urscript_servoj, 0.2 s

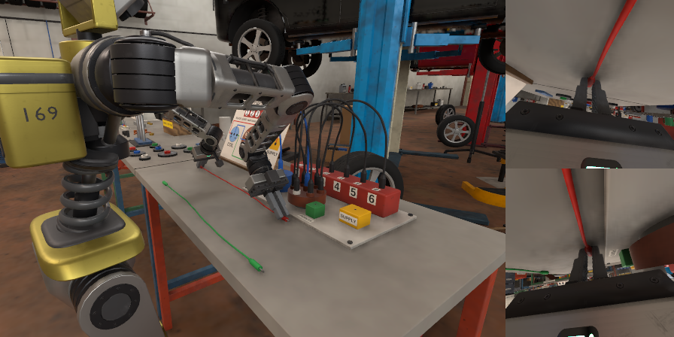R joints 87 3 -128 78 90 -97 -6, 406 -154 16, -11 -70 -71, 99 -15 0, 10. L joints 84 40 -122 75 55 -81 -47, 511 426 16, 11 70 -71, -99 15 0, 10. Torso joints 474. Base. Camera -126 -638 355, 64 72 -28, 75 -67 -1
servoj([1.5134, 0.0546, -2.2313, 1.3590, 1.5724, -1.6925, -0.0972]) # right
rq_move(232) # right
servoj([1.4601, 0.6937, -2.1265, 1.3119, 0.9581, -1.4115, -0.8242]) # left
rq_move(232) # left
set_torso([0.474])
set_base([0.000, 0.000, 0.0000])

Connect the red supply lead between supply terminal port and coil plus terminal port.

servoj([1.5338, 0.0764, -2.2218, 1.3981, 1.5724, -1.6879, -0.0845]) # right
rq_move(255) # right
servoj([1.4766, 0.7115, -2.1157, 1.3380, 0.9676, -1.4155, -0.8249]) # left
rq_move(255) # left
set_base([0.000, 0.000, -0.0003])
